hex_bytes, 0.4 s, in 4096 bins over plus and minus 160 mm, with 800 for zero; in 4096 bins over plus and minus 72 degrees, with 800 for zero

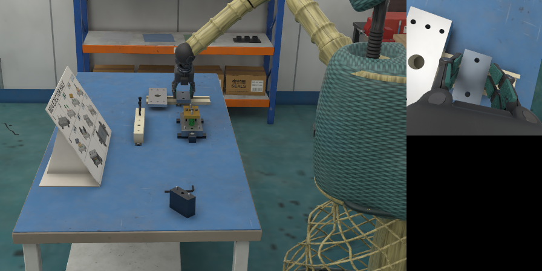R -58 881 2376, -4 89 45, 100 0 8, 60. Base. Camera 922, 1 42 91, 100 -3 0

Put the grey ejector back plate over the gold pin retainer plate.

8148106818008008008DF800800800
